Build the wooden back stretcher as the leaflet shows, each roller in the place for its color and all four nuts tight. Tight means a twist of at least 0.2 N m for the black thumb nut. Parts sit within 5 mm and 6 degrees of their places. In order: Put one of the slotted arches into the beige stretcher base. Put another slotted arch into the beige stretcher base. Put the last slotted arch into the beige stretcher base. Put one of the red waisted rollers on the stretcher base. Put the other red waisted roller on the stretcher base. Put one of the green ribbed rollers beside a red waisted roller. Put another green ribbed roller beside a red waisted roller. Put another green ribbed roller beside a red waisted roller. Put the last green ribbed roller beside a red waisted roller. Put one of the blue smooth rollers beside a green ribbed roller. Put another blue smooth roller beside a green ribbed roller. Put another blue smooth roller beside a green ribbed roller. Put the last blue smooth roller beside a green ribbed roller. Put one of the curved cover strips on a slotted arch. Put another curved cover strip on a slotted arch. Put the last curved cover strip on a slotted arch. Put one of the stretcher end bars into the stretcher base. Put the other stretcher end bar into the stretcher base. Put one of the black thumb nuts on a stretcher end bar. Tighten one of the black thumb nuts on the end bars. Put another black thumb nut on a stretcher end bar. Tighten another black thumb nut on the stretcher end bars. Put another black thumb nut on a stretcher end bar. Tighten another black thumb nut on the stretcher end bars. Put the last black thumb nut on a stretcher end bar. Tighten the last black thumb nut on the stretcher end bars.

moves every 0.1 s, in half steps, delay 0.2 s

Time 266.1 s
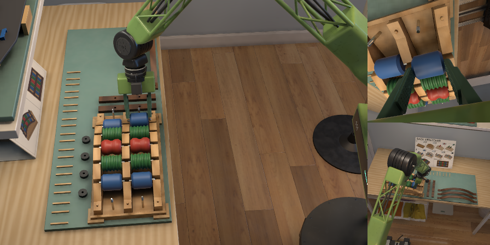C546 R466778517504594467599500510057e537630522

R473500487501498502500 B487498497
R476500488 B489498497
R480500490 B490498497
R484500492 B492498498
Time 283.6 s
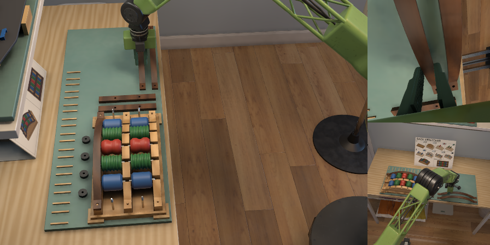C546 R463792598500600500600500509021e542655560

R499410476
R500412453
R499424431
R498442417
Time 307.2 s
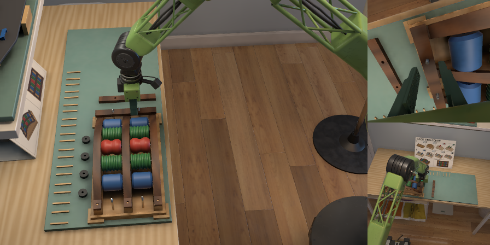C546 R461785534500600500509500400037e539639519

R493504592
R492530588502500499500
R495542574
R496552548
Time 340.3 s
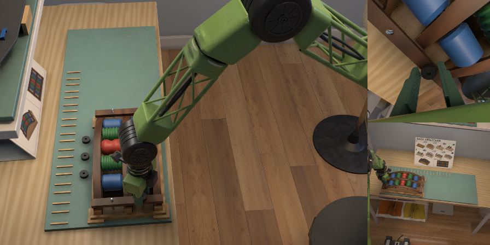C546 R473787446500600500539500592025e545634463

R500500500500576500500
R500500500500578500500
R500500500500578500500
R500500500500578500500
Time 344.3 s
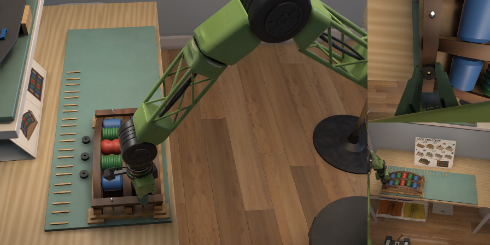C546 R473787446500600500461500592024e544634463

R501500502500458500500
R500500500500432500500
R500500500500420500500
R500500500500420500500
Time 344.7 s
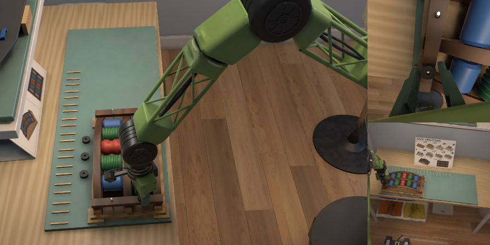C546 R473787447500600500441500581034e545634463

R500500500500420500500
R500500500500420500500
R500500500502420499500
R500500500502420499500
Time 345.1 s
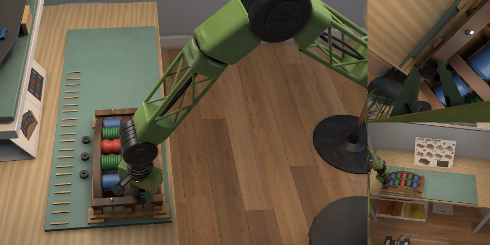C546 R473787447500600500405500531033e545634463

R499500498499420498500
R500500500499420498500
R500500500500420500500
R500500500500418500500
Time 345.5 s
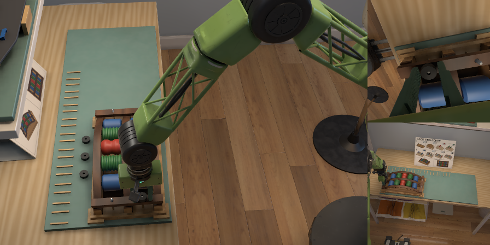C546 R473787446500600500403500477033e544635463

R500500500500418500500
R500500500500420500500
R500500500500420500500
R500500500500420500500
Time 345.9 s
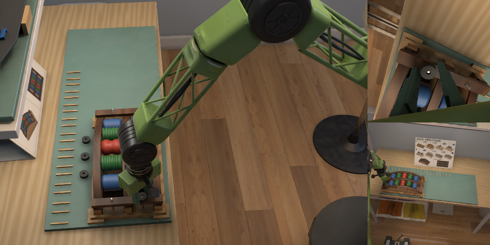C546 R473787446500600500441500419033e544634463

R500500500500420500500
R500500500500420500500
R500500500500420500500
R500500500500420500500
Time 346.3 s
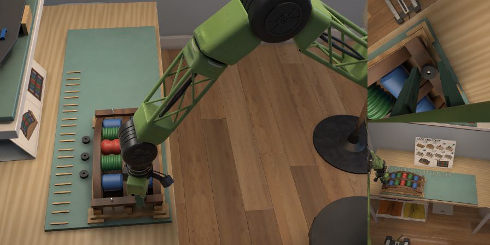C546 R473787446500600500491500400033e545634463

R500500500502420499500
R500500500502420499500
R500500500499420498500
R501498502499420498500
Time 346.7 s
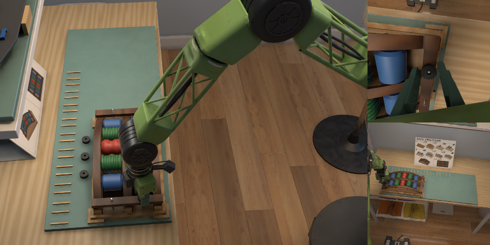C546 R473787446500600501557501418033e544635463

R500500500500420500500
R500500500500420500500
R500500500500420500500
R500500500500420500500
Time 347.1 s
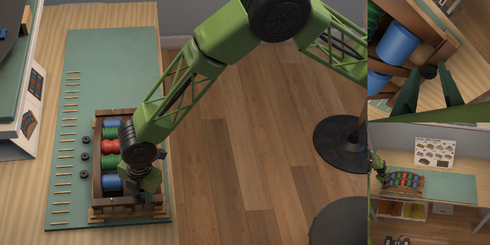C546 R473787446500600500594500467033e544634463

R500500500500420500500
R500500500500426500500
R500500500500454500500
R500500500500484500500
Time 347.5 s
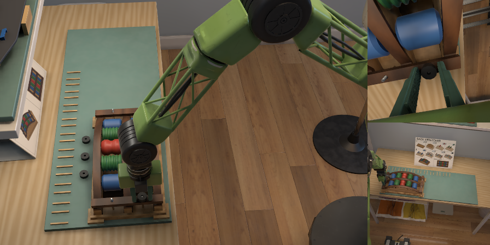C546 R473787447500600500596500527033e544634463

hold
hold
R500500500500504500483
R500500500500512500500
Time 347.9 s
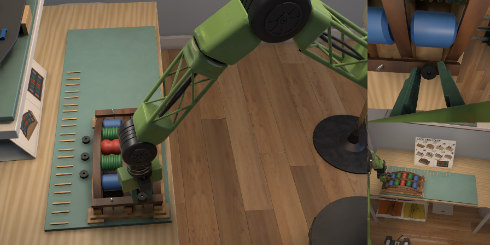C546 R473787447500600500592500540033e544634463

R500500500500538500500
R500500500500566500500
R500500500500578500500
R500500500500578500500
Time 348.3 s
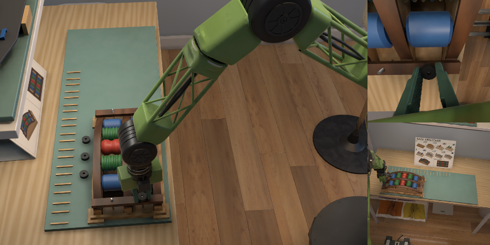C546 R473787447500600500598500520025e544634463

R500500500500578500500
R500500500500578500500
R498500501501578502500
R498500501501580502500
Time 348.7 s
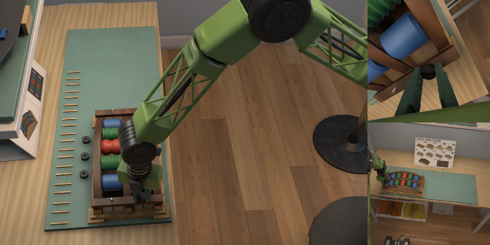C546 R473787446500600500592500461024e544635463

R498500501501580502500
R498500501501578502500
R498500501501578502500
R498500501501580502500
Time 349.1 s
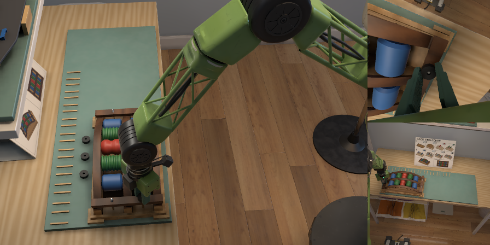C546 R473787446500600500559500419024e544634463

R498500501501580502500
R498500501500580500500
R498500501500580500500
R498500501500580500500
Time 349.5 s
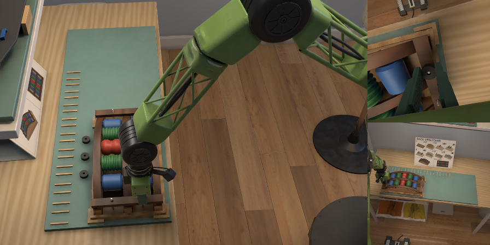C546 R473787446500600500503500400024e544634463

R498500501501582502500
R498500501501582502500
R498500501500578500500
R500500500500558500500
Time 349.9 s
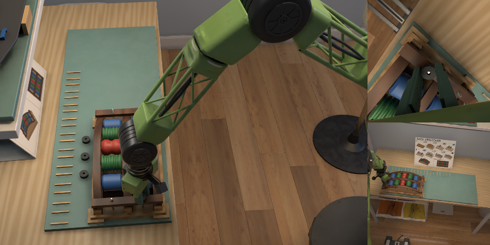C546 R473787446500600500440500420025e545634463

R500500500500538500500
R500500500500530500500
R500500500500528500500
R500500500500528500500
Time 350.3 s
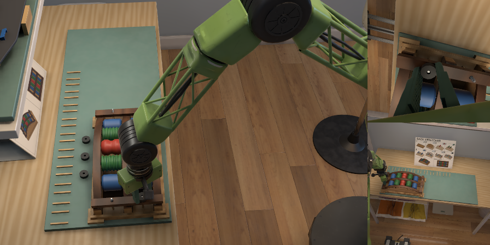C546 R473787447500600500414500449025e544634463

R500500500500530500500
R500500500500546500500
R500500500500564500500
R499500498500552500500
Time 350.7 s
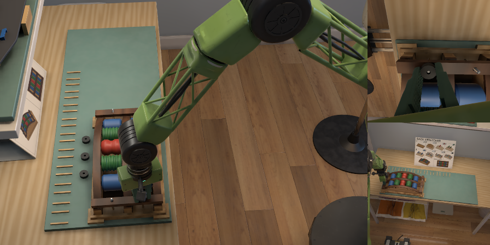C546 R473787447500600500406500467024e544634463

R500500500500524500500
hold
hold
R500500500500502500512
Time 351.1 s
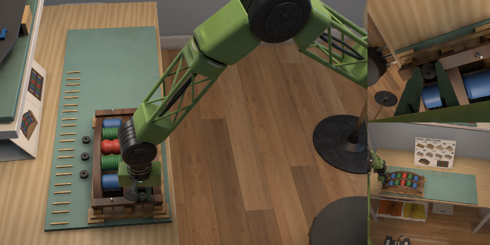C546 R473787447500600500400500498025e544635463

hold
hold
hold
hold
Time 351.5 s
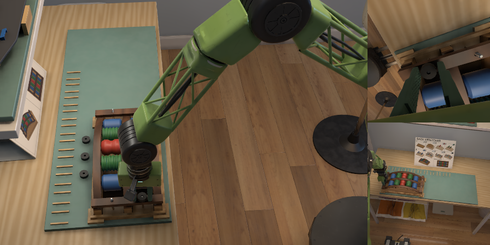C546 R473787447500600500400500499037e544635463

hold
R500480500
R496458501500496500500
R475440513500478500500
R449438528500456500500
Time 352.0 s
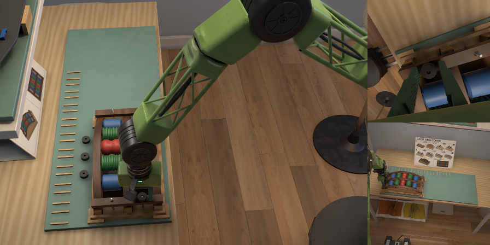C546 R473784447500600500400500499037e546632464

R425454540500442500500
R413478547500436500500
R406498552500434500500
R406502552500432500500
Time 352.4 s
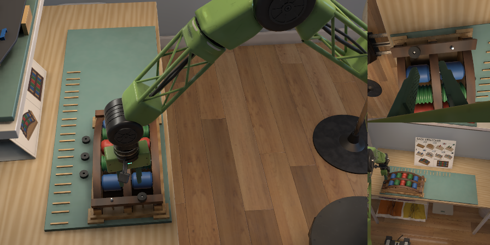C546 R463773452500600500405500470037e546631468

R408500550500430500500
R408502550500430500500
R408510550500430500500
R410524549498430501500
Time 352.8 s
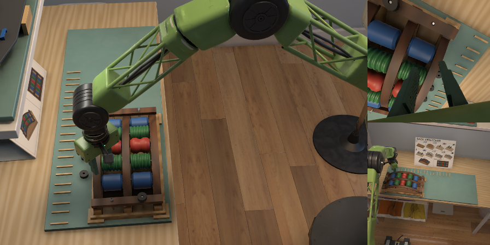C546 R442772463501600500433501426037e536643475

R422548543500434503500
R441572531501438502500
R465580516501450502500
R484572509500464500500
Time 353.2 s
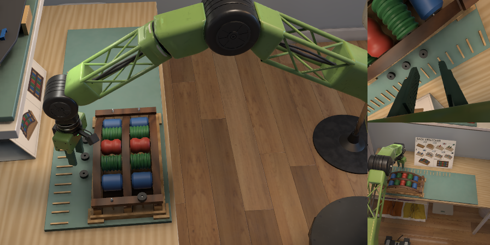C546 R421779475501600500485500401037e522666483

R495542504498478501500
hold
R500500500501500502500
hold
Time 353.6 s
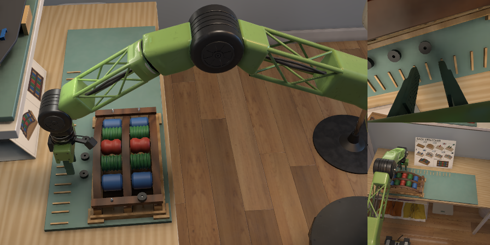C546 R418792477501600500509500400037e518673484

R502502499
R503500500
R521504502
R542510504
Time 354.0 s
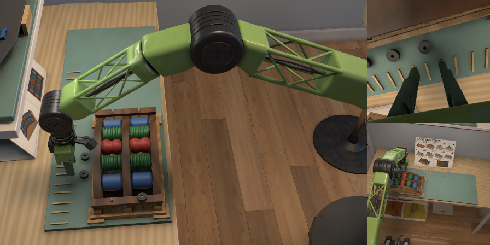C546 R418792477500600500509500400037e519673483

R540522503
R524540502
R511544502
R506532501
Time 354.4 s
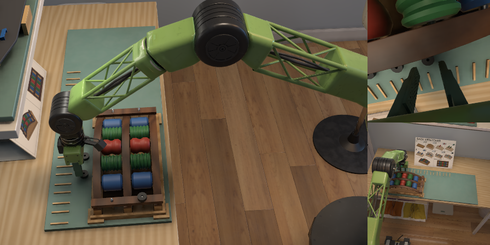C546 R424795477500600500509500400037e521668483

R500518500
hold
hold
hold
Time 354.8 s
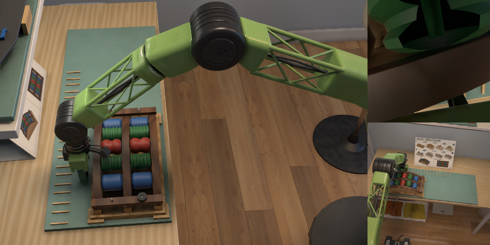C546 R426802477500600500509500400037e519671483

hold
R500500500500500500478
hold
hold
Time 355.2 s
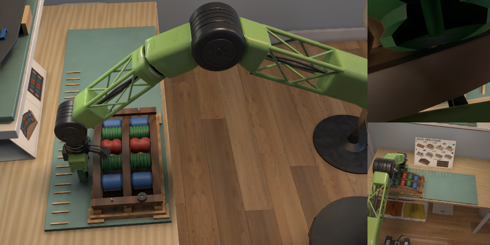C546 R426802477500600500509500400036e519671483

hold
hold
hold
hold
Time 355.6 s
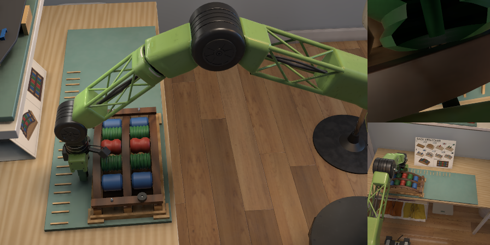C546 R426802477500600500509500400026e519671483

hold
R500458500
R500414500500494500500
R503402498500468500500
R502422496499440498500
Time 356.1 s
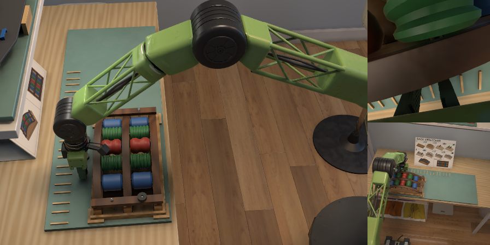C546 R426796477500600500510500400026e520669483

R505432494499428498500
R508434491500426500500
R509440486500426500500
R511446482500426500500
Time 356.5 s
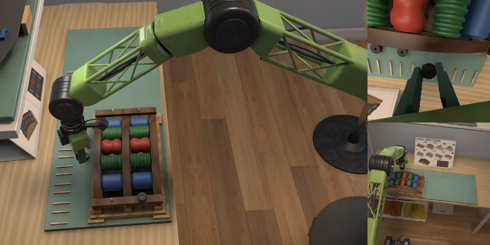C546 R427778476500600500552500415026e526658484

R518452477502426499500
R524458472502426499500
R525468467500426500500
R527476463499426498500
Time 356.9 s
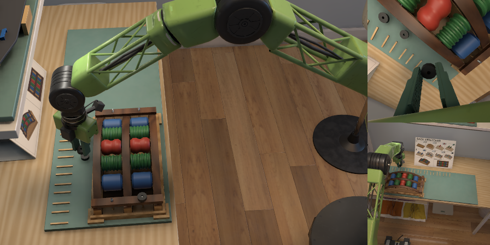C546 R430766472500600501590500457026e531650481

R530486460499426498500
R532494459500426500500
R534498458500426500500
R534504458500426500500
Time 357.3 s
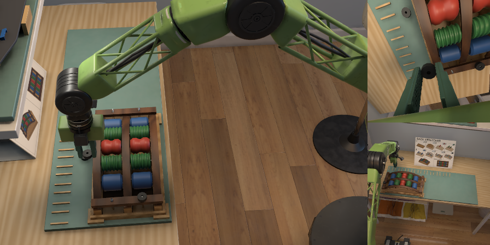C546 R436762464500600500599500513026e536643477

R532510459499426498500
R534512458499426498500
R532524459500426500500
R532532462500426500500
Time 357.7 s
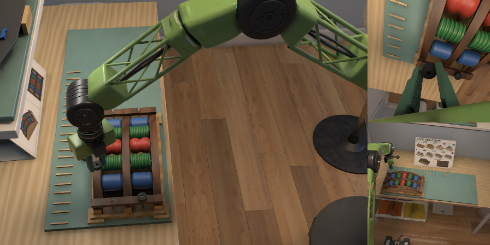C546 R444763454500600500576500565026e540639471

R527544465500426500500
R521556475500428500500
R512558486499438498500
R504550492499452498500
